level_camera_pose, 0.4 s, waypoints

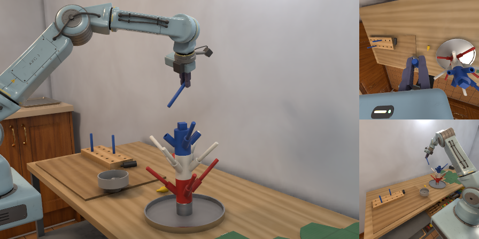R 20 131 1284, 3 90 43, 73 27 -63, 10. Base. Camera 521, 0 20 98, 100 3 0
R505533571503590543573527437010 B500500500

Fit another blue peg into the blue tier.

R533537544515594529549519415000
